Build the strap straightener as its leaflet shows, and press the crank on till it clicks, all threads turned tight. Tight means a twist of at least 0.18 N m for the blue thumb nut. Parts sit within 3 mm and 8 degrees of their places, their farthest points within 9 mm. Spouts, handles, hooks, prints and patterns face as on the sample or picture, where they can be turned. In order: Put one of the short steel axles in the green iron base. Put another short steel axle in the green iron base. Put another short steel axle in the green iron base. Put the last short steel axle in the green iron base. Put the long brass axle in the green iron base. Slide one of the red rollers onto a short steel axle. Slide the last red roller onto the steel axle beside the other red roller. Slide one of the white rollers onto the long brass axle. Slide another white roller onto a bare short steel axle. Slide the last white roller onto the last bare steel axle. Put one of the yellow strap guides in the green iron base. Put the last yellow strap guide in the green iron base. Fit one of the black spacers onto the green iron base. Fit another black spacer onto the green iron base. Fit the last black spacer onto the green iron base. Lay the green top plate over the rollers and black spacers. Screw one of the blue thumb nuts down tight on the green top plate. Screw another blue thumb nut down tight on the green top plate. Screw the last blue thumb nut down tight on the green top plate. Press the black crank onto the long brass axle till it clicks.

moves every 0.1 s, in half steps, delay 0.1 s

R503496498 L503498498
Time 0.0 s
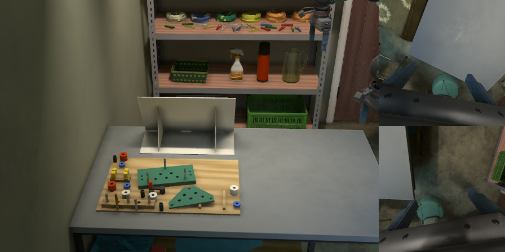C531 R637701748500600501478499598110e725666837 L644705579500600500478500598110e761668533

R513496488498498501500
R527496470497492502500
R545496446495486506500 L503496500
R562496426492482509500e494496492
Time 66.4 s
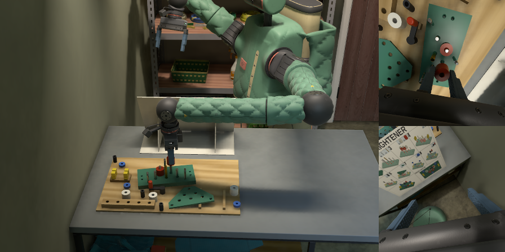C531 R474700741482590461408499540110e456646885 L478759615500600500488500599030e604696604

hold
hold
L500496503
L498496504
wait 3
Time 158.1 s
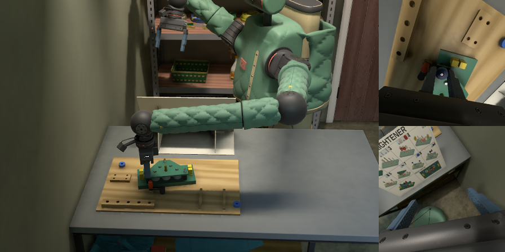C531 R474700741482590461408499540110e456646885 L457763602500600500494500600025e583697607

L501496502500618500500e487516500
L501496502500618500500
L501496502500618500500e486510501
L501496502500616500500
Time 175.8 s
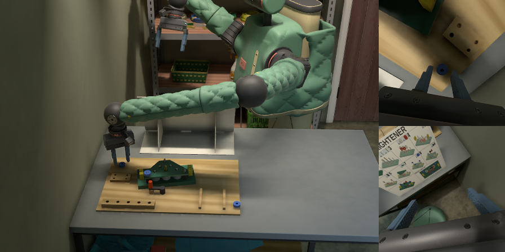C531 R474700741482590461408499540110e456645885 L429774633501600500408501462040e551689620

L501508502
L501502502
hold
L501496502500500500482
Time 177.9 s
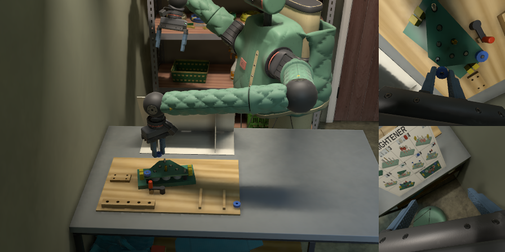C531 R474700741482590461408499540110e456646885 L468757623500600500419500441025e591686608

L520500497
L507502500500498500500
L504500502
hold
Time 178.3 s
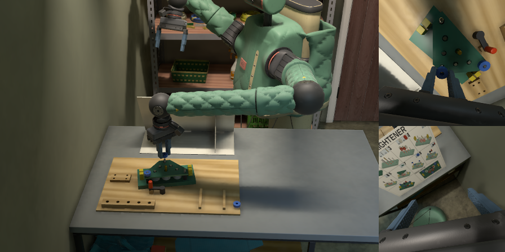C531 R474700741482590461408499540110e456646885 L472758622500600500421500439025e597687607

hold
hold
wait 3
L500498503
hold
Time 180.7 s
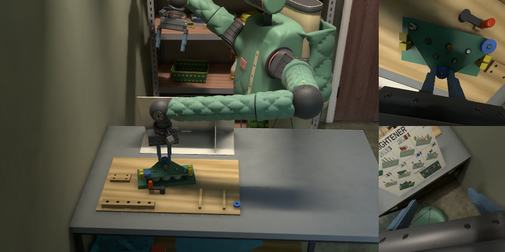C531 R474700741482590461408499540110e456646885 L472763622500600500400500496025e596691606

L500500503500618500500
L500500503500618500500e489514498
L500500503500616500500
L500500503500618500500e489512498
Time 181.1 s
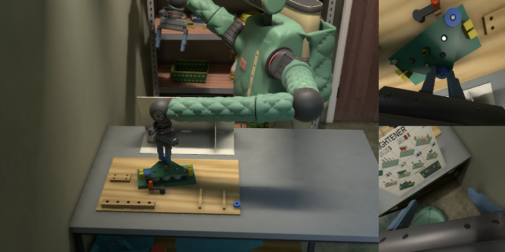C531 R474700741482590461408499540110e456646885 L472763622500600500438500579025e596694605

L500500503501618502500
L500500503500620500500e489512498
L500500503500618500500
L498500504501616502500e489512498
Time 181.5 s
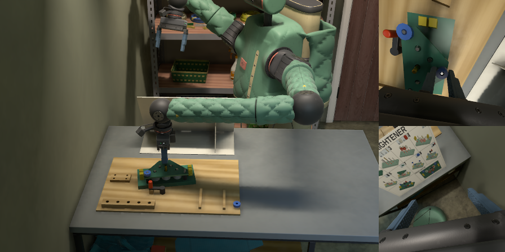C531 R474700741482590461408499540110e456646885 L472763622500600500506500600025e596696605

L498500504501620502500
L498500504500616500500e489512498
L498500504500616500500
L499500506500618500500e487510500
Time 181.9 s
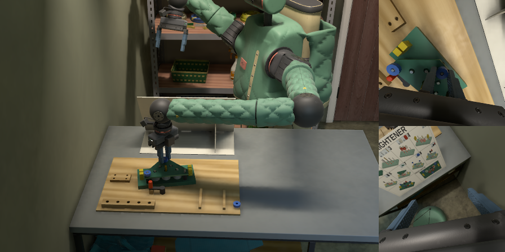C531 R474700741482590461408499540110e456646885 L472763622500600500584500554025e597699604

L499500506502618499500
L499500506502620499500e487510500
L501500504500618500500
L501500504500620500500e487510500
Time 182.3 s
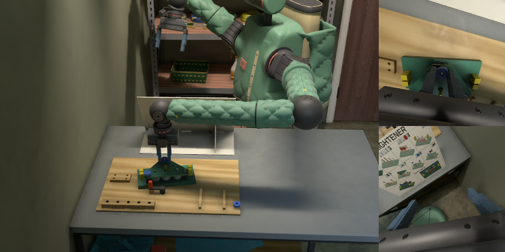C531 R474700741482590461408499540110e456646885 L472763622500600500597500475025e597700604

L501500504500620500500
L499500506500616500500e487510500
L501500504502596499500
L501500504502570499500
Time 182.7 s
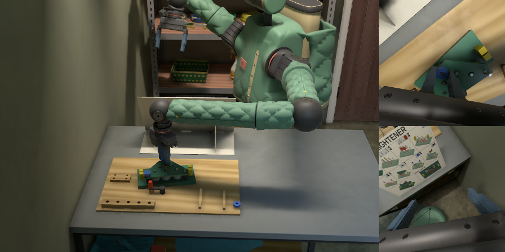C531 R474700741482590461408499540110e456646885 L471763622500600500557500418025e597702604

L501500504500540500500
L501500504500516500500
hold
hold
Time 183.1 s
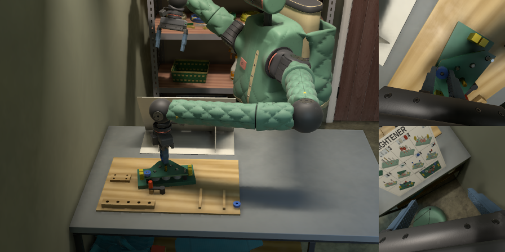C531 R474700741482590461408499540110e456646885 L471763622500600500536500407025e597703603

L501500504500500500510
L501500504500500500504
hold
hold
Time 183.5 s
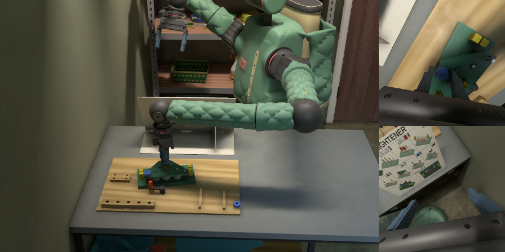C531 R474700741482590461408499540110e456646885 L471764622500600500536500407029e596703603

L502494503500496500500
L502494503500478500500e490492503
L501494502500452500500
L500496503500422500500
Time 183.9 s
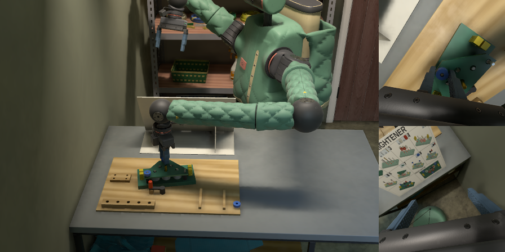C531 R474700741482590461408499540110e456646885 L472763622500600500550500413029e597702604

L500496503500396500500e488500501
L501496502500386500500e490492503
L501496502500382500500
L500496503500384500500e485490504
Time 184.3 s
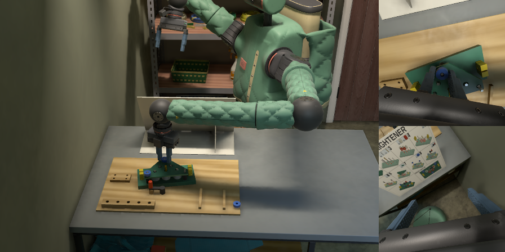C531 R474700741482590461408499540110e456646885 L472763622500600501593500464029e597701604

L500496503499384498500
L501494502499382498500
L502498503500384500500e490494503
L501498502498382501500
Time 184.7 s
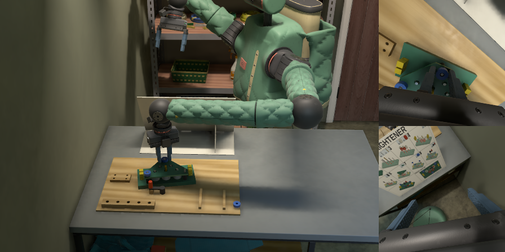C531 R474700741482590461408499540110e456646885 L471763622500600500590500544029e596699604

L501496502500382500500e488488504
L502496503500382500500
L502496503500380500500e485490504
L501496502500382500500
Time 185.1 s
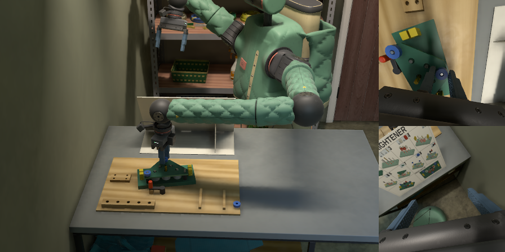C531 R474700741482590461408499540110e456646885 L472763622500600500527500596029e597697604

L500494503500386500500e485490504
L501496502500384500500
L501496502500382500500e486488505
L501496502500384500500
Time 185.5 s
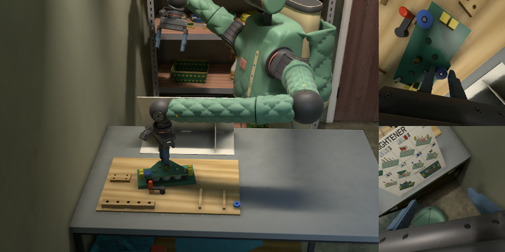C531 R474700741482590461408499540110e456646885 L471763622500600500447500585029e596695605

L500494503500384500500e486486505
L501496504500384500500
L502496503500384500500e484488505
L501496502500384500500
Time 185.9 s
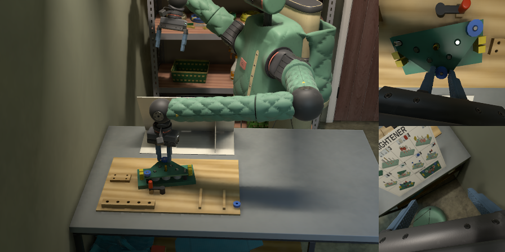C531 R474700741482590461408499540110e456646885 L472763622500600500400500507029e596692606

L500494503500388500500e484488505
L502498503500408500500
L501496502500434500500
L501496502500462500500
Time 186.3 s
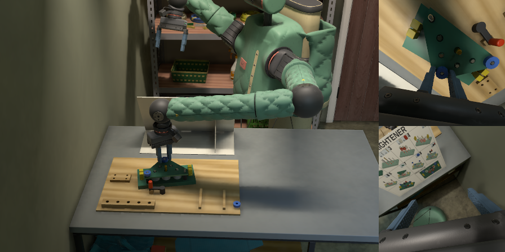C531 R474700741482590461408499540110e456646885 L472763622500600500417500444029e596690606

hold
hold
L501496502500500500493
hold
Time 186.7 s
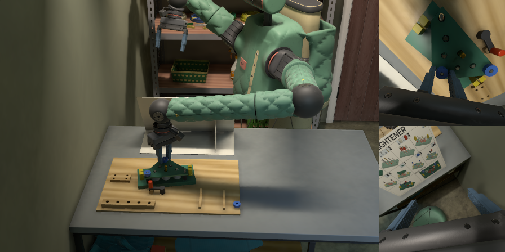C531 R474700741482590461408499540110e456646885 L472763622500600501420500439029e596690606

hold
hold
L500496503498504501500
L500496503498524501496e487498502
L500496503500548500500
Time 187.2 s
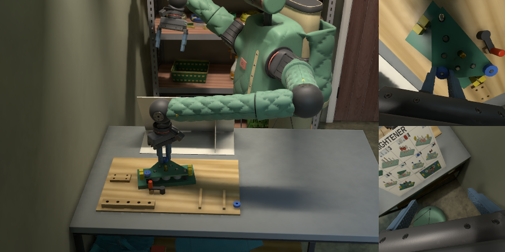C531 R474700741482590461408499540110e456646885 L472763622500600500419500441025e596690606

L500496503500580500500
L501496502500604500500e489512498
L500496503500614500500
L500496503500618500500
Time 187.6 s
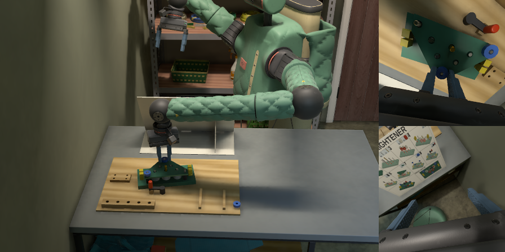C531 R474700741482590461408499540110e456646885 L472763622500600500400500496025e596692606

L500496503500618500500e490516497
L500496503500620500500
L500496503500618500500e489512498
L500496503500618500500
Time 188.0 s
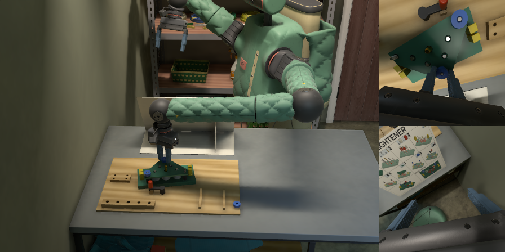C531 R474700741482590461408499540110e456646885 L472763622500600500423500564025e596694605

L500496503500618500500e489510498
L500496503501616502500
L500496503501618502500e492510499
L500496503500620500500
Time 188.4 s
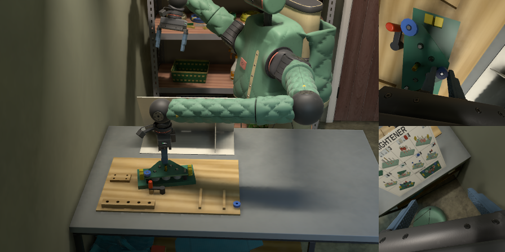C531 R474700741482590461408499540110e456646885 L472763622500600500506500600025e597697605

L500496503500618500500e487510500
L500496503501616502500
L501496504501618502500e489514498
L501496504500618500500
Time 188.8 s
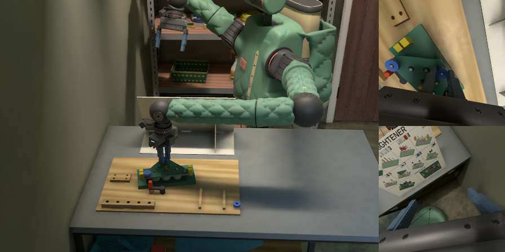C531 R474700741482590461408499540110e456646885 L472763622500600500578500563025e597699604

L501496504500620500500e487510500
L501496504500618500500
L501496504500618500500e487510500
L501496504500616500500
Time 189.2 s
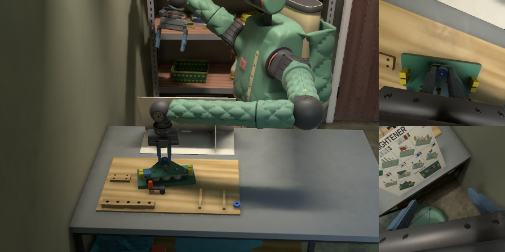C531 R474700741482590461408499540110e456646885 L472763622500600500600500494025e597700604

L501496504500618500500e487510500
L501496504500612500500
L501496504500594500500e486504501
L501496504500570500500
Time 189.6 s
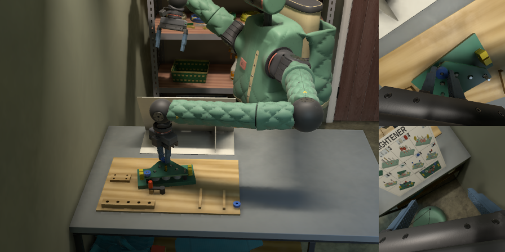C531 R474700741482590461408499540110e456646885 L472763622500600500557500418025e597702603

L501496504500538500500
hold
hold
hold
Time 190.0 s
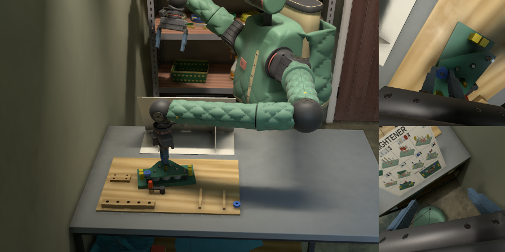C531 R474700741482590461408499540110e456646885 L472763622500600500535500406025e597703603

L501496504500500500510
L501496504500500500504
hold
hold
L501496502500486500500
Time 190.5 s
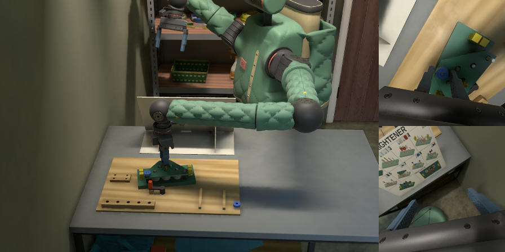C531 R474700741482590461408499540110e456646885 L471763622500600500535500406029e597703603

L501498502500464500500
L501498502500436500500e487496502
L501496502500408500500
L501494502500390500500e490492503
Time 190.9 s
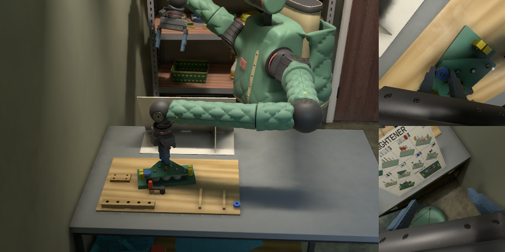C531 R474700741482590461408499540110e456646885 L471764622500600500557500418029e597702603

L502496503500384500500
L500496503499386498500e485490504
L500496503499384498500
L500496503500384500500e485490504
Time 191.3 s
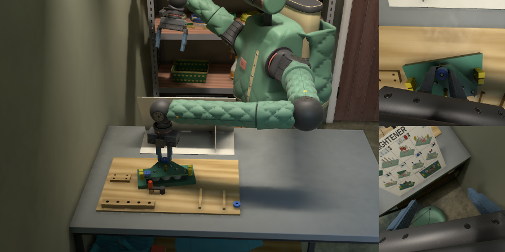C531 R474700741482590461408499540110e456646885 L472763622500600500599500483029e597701604

L502496503500384500500
L501496502500384500500e490492503
L501496502500382500500
L501496502500384500500e490492503
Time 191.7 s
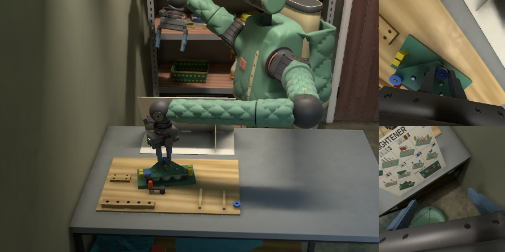C531 R474700741482590461408499540110e456646885 L471763622500600500578500562029e597699604

L502496503500382500500
L501496502500384500500e485490504
L501496502500384500500
L500496503500382500500e484488505
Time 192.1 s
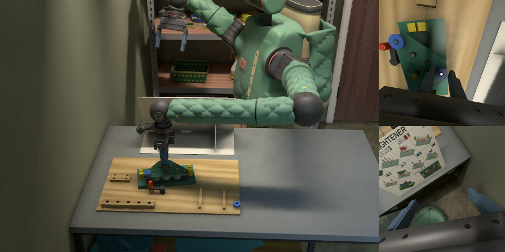C531 R474700741482590461408499540110e456646885 L472763622500600500507500600029e597697605

L502498503499384498500
L501496502500384500500e486488505
L501494502500382500500
L501494502500384500500e486486505
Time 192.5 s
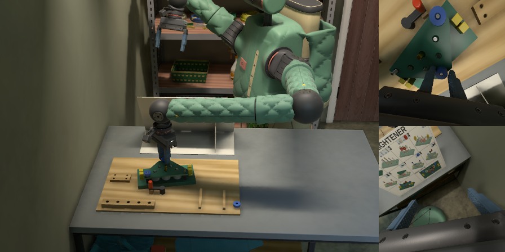C531 R474700741482590461408499540110e456646885 L472764622500600500431500572029e596694605

L501496504500384500500
L500496503500382500500
L501496502500382500500e488490504
L501496502500396500500
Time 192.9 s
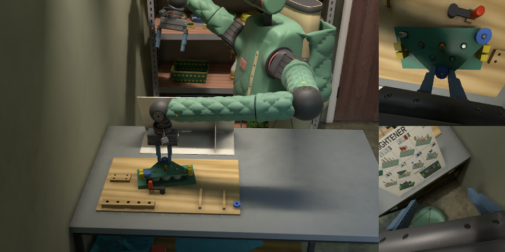C531 R474700741482590461408499540110e456646885 L471763622500600500401500487029e596691606

L502496503498418501500
L501498504500446500500
L501496502500476500500
hold
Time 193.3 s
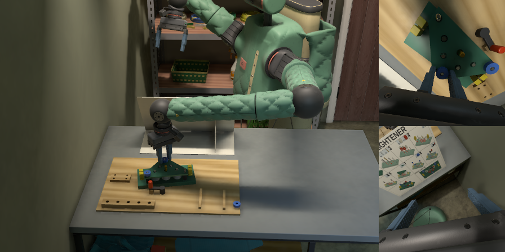C531 R474700741482590461408499540110e456646885 L472763622500600500419500441029e596690606

hold
L500496503500500500493
hold
hold
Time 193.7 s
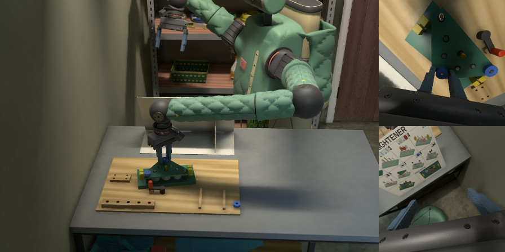C531 R474700741482590461408499540110e456646885 L471763622500600500421500439025e596690606

hold
L501496502498512501500e487496502
L501496502498534501500
L501496502500564500500
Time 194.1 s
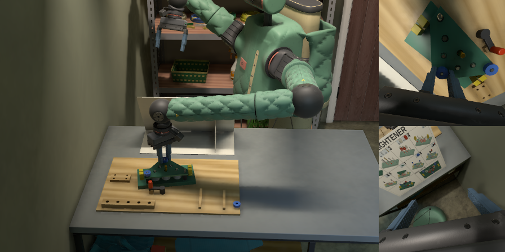C531 R474700741482590461408499540110e456646885 L472763622500600500415500448025e596690606

L501496502500594500500e484512499
L500496503500612500500
L500496503498616501500e489512498
L500496503498618501500
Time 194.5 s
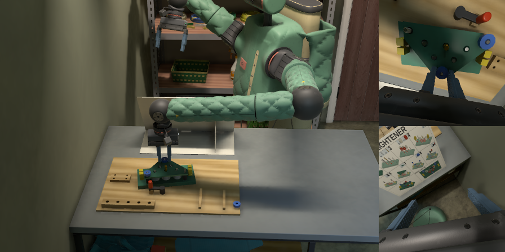C531 R474700741482590461408499540110e456646885 L472763622500600500400500507025e596692606

L500496503500618500500e489512498
L500496503500616500500
L500496503500616500500e489512498
L500496503500618500500
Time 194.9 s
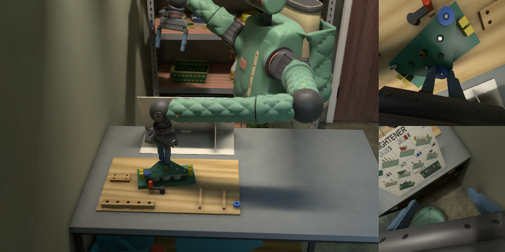C531 R474700741482590461408499540110e456646885 L472763622500600500438500579025e596694605

L500496503500616500500e489512498
L500496503500618500500
L500496503501618502500e489512498
L500496503501616502500
